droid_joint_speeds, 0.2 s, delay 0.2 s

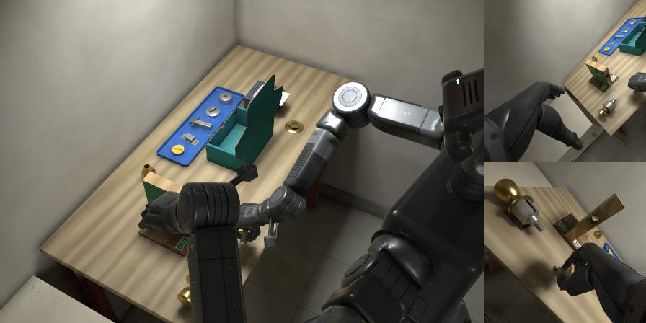R joints 82 -1 -118 92 -144 60 -91, 416 119 852, 5 -7 -100, 88 47 2, 7, tips 16 32 124, 16 63 125, 6 45 62, -10 43 56, -22 41 51. L joints 23 97 14 123 96 -86 35, 334 379 1238, 0 0 -100, -100 0 0, 96, tips 15 12 123, 21 -106 124, 4 -106 125, -13 -107 122, -28 -104 102. Torso joints 362. Base. Camera -65 637 1939, 46 -49 -74, -73 -69 0

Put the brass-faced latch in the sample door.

[-0.23, 0.04, 0.12, -0.10, -0.15, 0.04, -0.14, 1.00, 0.000, 0.000, 0.000, 0.000, 0.000, 0.000, 0.000, 0.000, 0.000, 0.000, 0.000, 0.000, 0.000, 0.000, 0.000, 0.01, -0.03, -0.01, 0.01, -0.02, -0.01, 0.00, 0.00, 0.000, 0.000, 0.000, 0.000, 0.000, 0.000, 0.000, 0.000, 0.000, 0.000, 0.000, 0.000, 0.000, 0.000, 0.000, 0.005, 0.000, 0.000, 0.00]
